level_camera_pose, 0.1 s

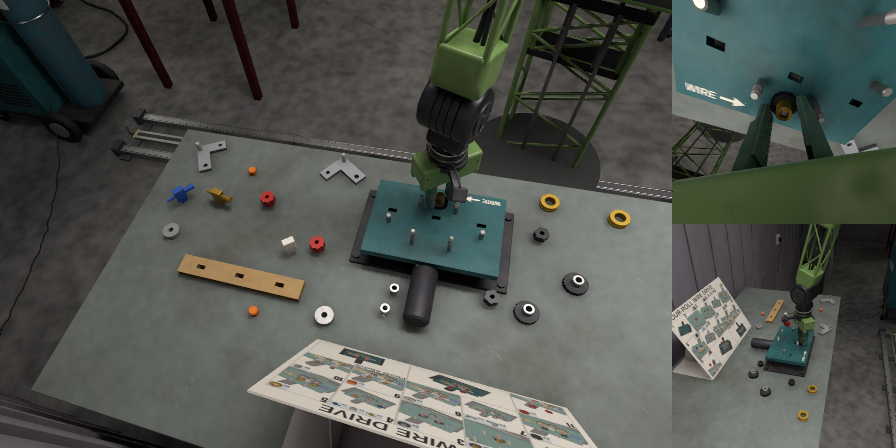R 131 733 510, 0 100 1, -93 0 -36, 32. Base. Camera 1648, -8 84 54, 100 10 0
R533683377500600501407500464032 B500500500

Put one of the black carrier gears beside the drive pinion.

R533678377
